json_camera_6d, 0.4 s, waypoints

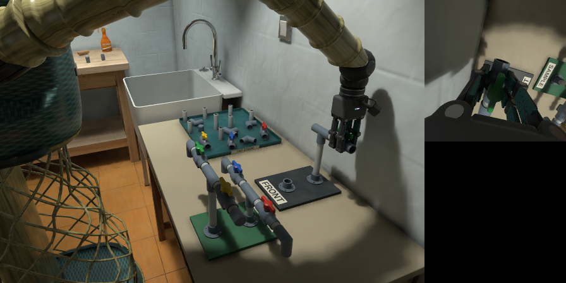R 389 3 902, 3 89 46, -93 19 -30, 33. Base. Camera 653, -2 -88 -48
{"arm": {"position": [0.389, 0.003, 0.902], "rotation": [0.358, 0.415, -0.837, -0.933, 0.191, -0.305], "gripper": 0.033}, "base": [0.000, 0.000, 0.000]}

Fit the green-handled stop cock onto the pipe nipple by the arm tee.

{"arm": {"position": [0.391, 0.009, 0.902], "rotation": [0.360, 0.469, -0.806, -0.933, 0.191, -0.305], "gripper": 0.048}, "base": [0.000, 0.000, 0.000]}
